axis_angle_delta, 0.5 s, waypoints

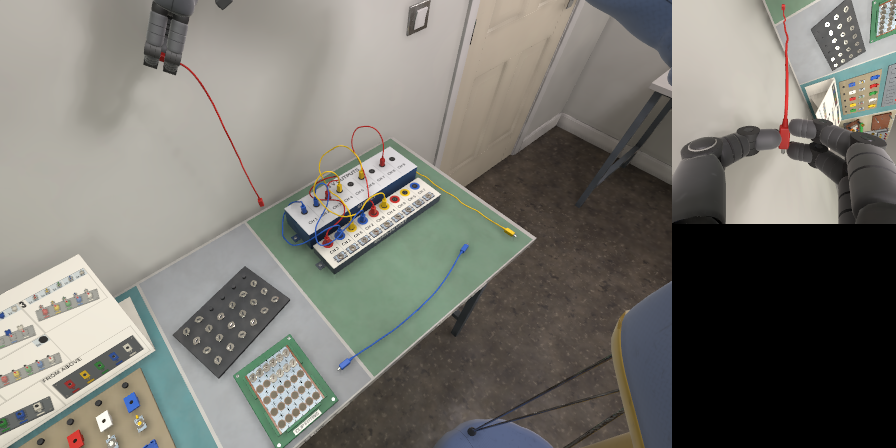R 944 -454 583, 48 16 -86, -37 93 -4, 7, tips 0 -15 157, 15 14 159, -15 14 159. Base. Camera 494 119 921, 15 -60 -79, -98 -20 -4

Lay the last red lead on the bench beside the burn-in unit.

position: -8.7 2.1 0.5; rotation: 0.60 0.35 -0.72 49.5; gripper: 0.0; thumb: 0.0 1.8 -1.1; index: 0.0 -1.6 -0.8; middle: 0.0 -1.6 -0.9
base: 0.0 0.0 0.0
